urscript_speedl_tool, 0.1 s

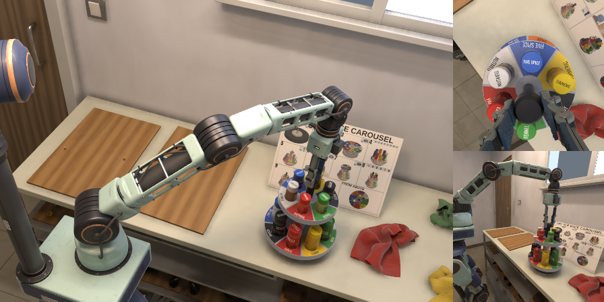R 329 999 972, -1 100 0, 60 1 80, 38. Base. Camera 1302, 4 68 73, 100 -6 0

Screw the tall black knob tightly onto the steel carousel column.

speedl(in_tool([0.000, 0.000, 0.000, 0.06, -0.02, 2.18]), a=5)
rq_move(200)
set_base([0.000, 0.000, 0.00])
